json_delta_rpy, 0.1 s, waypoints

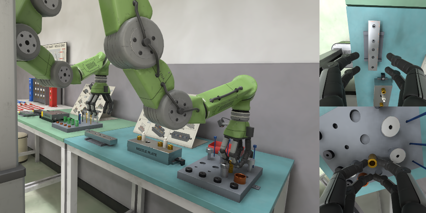R 508 -330 39, 0 0 -100, 94 -34 0, 16, tips 18 -16 146, 18 16 147, -18 6 143, -18 -6 143. L 431 335 129, 0 0 -100, 100 0 0, 60, tips 18 38 147, 18 -38 147, -18 -38 147, -18 38 147. Base. Camera -198 -546 299, 78 62 -12, 63 -78 6

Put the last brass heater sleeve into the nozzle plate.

{"right": {"position": {"x": 0.2, "y": 0.1, "z": 0.6}, "rotation": {"roll": -0.3, "pitch": -0.1, "yaw": 0.6}, "grip": 0.00, "thumb": {"thumb_x": 0.0, "thumb_y": 21.3, "thumb_z": -10.2}, "index": {"index_x": 0.0, "index_y": -29.2, "index_z": -15.2}, "middle": {"middle_x": 0.0, "middle_y": -20.4, "middle_z": -11.2}, "ring": {"ring_x": 0.0, "ring_y": 20.4, "ring_z": -11.3}}, "left": {"position": {"x": 0.1, "y": 0.2, "z": 0.0}, "rotation": {"roll": 0.2, "pitch": -0.1, "yaw": -0.3}, "thumb": {"thumb_x": 0.0, "thumb_y": 0.2, "thumb_z": 0.0}, "index": {"index_x": 0.0, "index_y": 0.2, "index_z": 0.6}, "middle": {"middle_x": 0.0, "middle_y": 0.2, "middle_z": 0.6}, "ring": {"ring_x": 0.0, "ring_y": -0.3, "ring_z": 0.5}}, "base": {"forward": 0.3, "left": 0.1, "turn_left": 0.0}}
